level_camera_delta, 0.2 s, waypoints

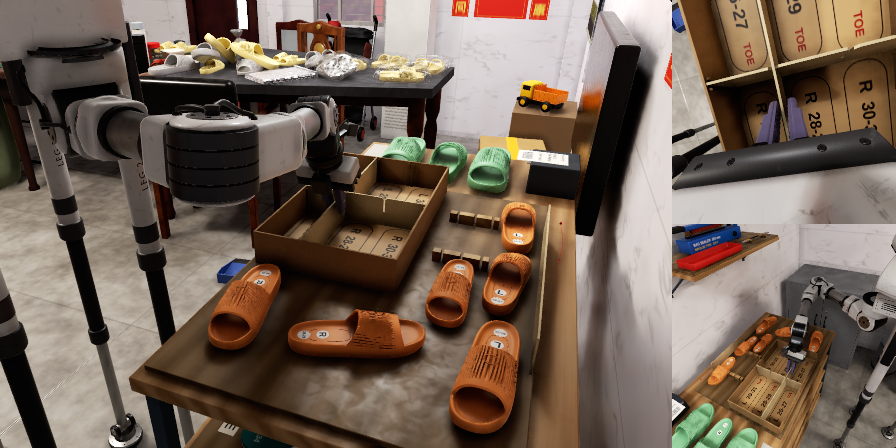R 0 447 945, 15 91 38, 93 0 -37, 12. Base. Camera 513, 0 46 89, 100 0 0

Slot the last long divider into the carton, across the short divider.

R501476499500500500504
